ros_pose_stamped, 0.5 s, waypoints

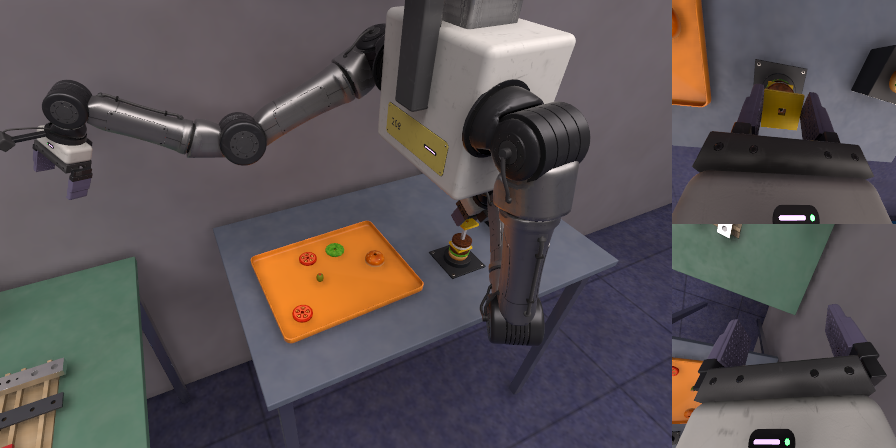R 768 -290 389, 44 -8 -89, 51 -80 33, 94. L -153 -39 164, 0 -44 -90, -100 1 0, 47. Base. Camera 525 584 846, -32 -70 -64, -91 41 0
right_pose: {position: {x: 0.7677, y: -0.2897, z: 0.3888}, orientation: {x: 0.925, y: 0.299, z: 0.205, w: 0.110}}
right_gripper: {position: 0.0940}
left_pose: {position: {x: -0.1528, y: -0.0387, z: 0.1640}, orientation: {x: 0.686, y: -0.692, z: 0.159, w: 0.159}}
left_gripper: {position: 0.0467}
base: {forward: 0.0000, left: 0.0000, turn_left: 0.000}

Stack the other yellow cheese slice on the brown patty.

right_pose: {position: {x: 0.7677, y: -0.2897, z: 0.3889}, orientation: {x: 0.925, y: 0.300, z: 0.205, w: 0.110}}
left_pose: {position: {x: -0.1525, y: -0.0379, z: 0.1312}, orientation: {x: 0.686, y: -0.691, z: 0.160, w: 0.163}}
left_gripper: {position: 0.0369}
base: {forward: -0.0001, left: 0.0000, turn_left: 0.000}
